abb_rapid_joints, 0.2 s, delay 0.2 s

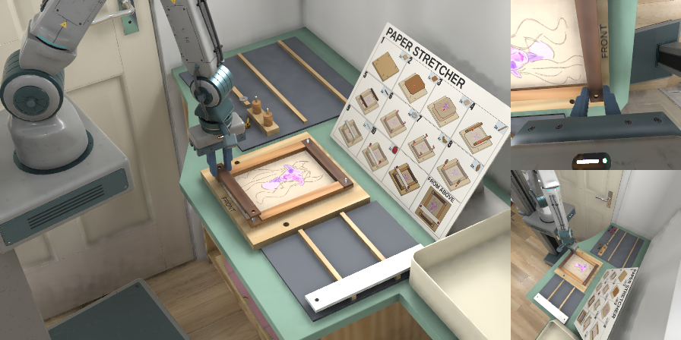R joints 25 34 -7 136 31 14 37, 355 -165 64, 1 6 -100, -99 15 0, 23. Torso joints 577. Base. Camera -226 -1227 1065, 41 65 -64, 81 -58 -7
MoveAbsJ [25.4,33.7,-6.6,135.9,30.7,13.7,37.4], vmax, fine, tool0;
g_MoveTo 23.4;
Set_torso [577.2];
Set_base [0.0,0.0,0.0];

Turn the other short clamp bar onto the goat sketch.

MoveAbsJ [27.9,37.3,-3.5,135.3,32.0,10.2,35.9], vmax, fine, tool0;
g_MoveTo 0.0;
